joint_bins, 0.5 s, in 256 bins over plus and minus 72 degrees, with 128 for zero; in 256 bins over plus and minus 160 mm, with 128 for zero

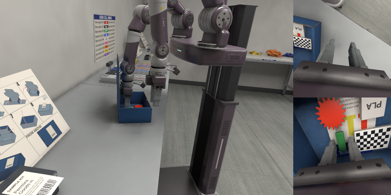R joints -26 57 51 61 5 11 21, 384 -26 22, -1 1 -100, 1 100 1, 32. L joints 6 25 51 113 0 -8 -5, 287 216 154, 0 0 -100, -3 100 0, 37. Torso joints 877. Base. Camera 488 993 478, -19 -91 -36, -98 18 6

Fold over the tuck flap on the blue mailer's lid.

129 92 135 155 131 130 124 86 101 113 108 130 126 156 155 0 128 128 128 128
